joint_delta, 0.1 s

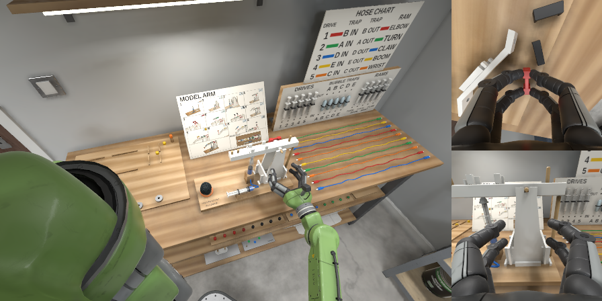R joints -14 -9 20 77 102 -37 6, 595 64 145, 70 71 0, 71 -70 0, 69, tips 19 -42 146, 18 43 147, -18 43 147, -18 -44 147. L joints 81 -11 69 37 39 -117 20, 153 631 31, 0 0 -100, -47 -88 0, 7, tips 18 11 146, 18 -12 146, -18 -10 146, -18 12 146. Torso joints 780. Base. Head 29 49. Camera 100 40 775, 58 32 -75, 48 -88 0

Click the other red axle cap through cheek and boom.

R500500500500500500500501t500500500i500500500m500500500r500500500 L500500500500500500500493t500476486i500534479m500537476r500464478 B500500500 E501500
